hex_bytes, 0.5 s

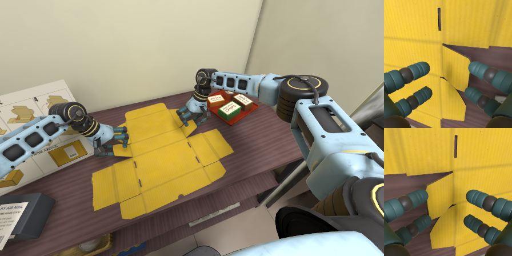R -10 516 495, -31 94 -15, -85 -34 -40, 42, tips 19 -30 114, 19 28 112, -19 28 112, -19 -30 114. L -282 517 368, 31 94 15, -86 34 -39, 43, tips 19 31 115, 19 -28 112, -19 -28 112, -19 30 114. Base. Camera 572, 0 74 67, 100 0 0

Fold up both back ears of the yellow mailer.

80192A8C3800800800A518008337E280080080080080080080081D7DF8066DC8BE800800800B408007CB7FA8008527E68008527E68007AC7E3800800800
